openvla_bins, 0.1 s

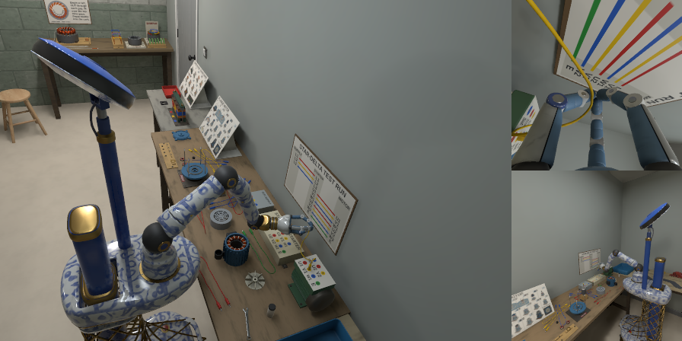R 246 254 1503, 99 8 -10, 1 -81 -59, 3, tips 0 -11 145, 8 4 144, -8 4 144. Base. Camera 1302, 11 -80 -59

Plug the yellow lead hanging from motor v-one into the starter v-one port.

128 120 124 127 131 123 11 128 128 128 128 128 128 128 128 128 128 128 128
